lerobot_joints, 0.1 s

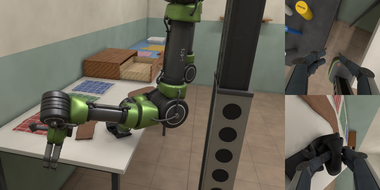R joints -54 -6 84 -26 -86 109, 387 -96 56, 58 -72 -39, 24 -31 92, 6, tips 0 -8 140, 12 15 146, -12 15 147. L joints 36 -3 109 43 -106 77, 433 374 150, 20 6 -98, 26 -97 0, 34, tips 0 26 145, 12 -25 147, -12 -25 147. Torso joints 751. Base. Camera 21 938 642, 20 -91 -37, -97 -23 3
{"right_j1.pos": -53.7, "right_j2.pos": -5.7, "right_j3.pos": 83.7, "right_j4.pos": -26.2, "right_j5.pos": -85.8, "right_j6.pos": 108.9, "right_grip.pos": 5, "right_thumb_x.pos": 0.0, "right_thumb_y.pos": -8.3, "right_thumb_z.pos": 139.6, "right_index_x.pos": 11.5, "right_index_y.pos": 14.7, "right_index_z.pos": 146.4, "right_middle_x.pos": -11.5, "right_middle_y.pos": 15.0, "right_middle_z.pos": 146.6, "left_j1.pos": 35.8, "left_j2.pos": -3.5, "left_j3.pos": 108.5, "left_j4.pos": 43.0, "left_j5.pos": -105.5, "left_j6.pos": 76.6, "left_grip.pos": 27, "left_thumb_x.pos": 0.0, "left_thumb_y.pos": 26.0, "left_thumb_z.pos": 145.4, "left_index_x.pos": 11.5, "left_index_y.pos": -25.1, "left_index_z.pos": 146.7, "left_middle_x.pos": -11.5, "left_middle_y.pos": -24.6, "left_middle_z.pos": 146.6, "t1.pos": 751.4, "forward.pos": 0.0, "left.pos": 0.0, "turn_left.pos": 0.0}

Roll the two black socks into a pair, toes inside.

{"right_j1.pos": -53.4, "right_j2.pos": -6.9, "right_j3.pos": 86.4, "right_j4.pos": -22.6, "right_j5.pos": -85.4, "right_j6.pos": 106.3, "right_grip.pos": 0, "right_thumb_x.pos": 0.0, "right_thumb_y.pos": 10.0, "right_thumb_z.pos": 129.9, "right_index_x.pos": 11.5, "right_index_y.pos": -8.5, "right_index_z.pos": 135.5, "right_middle_x.pos": -11.5, "right_middle_y.pos": -9.0, "right_middle_z.pos": 134.9, "left_j1.pos": 35.8, "left_j2.pos": -3.5, "left_j3.pos": 108.5, "left_j4.pos": 43.0, "left_j5.pos": -105.5, "left_j6.pos": 76.6, "left_grip.pos": 27, "left_thumb_x.pos": 0.0, "left_thumb_y.pos": 25.9, "left_thumb_z.pos": 145.5, "left_index_x.pos": 11.5, "left_index_y.pos": -24.9, "left_index_z.pos": 146.8, "left_middle_x.pos": -11.5, "left_middle_y.pos": -24.9, "left_middle_z.pos": 146.7, "t1.pos": 751.4, "forward.pos": 0.0, "left.pos": -0.1, "turn_left.pos": 0.0}
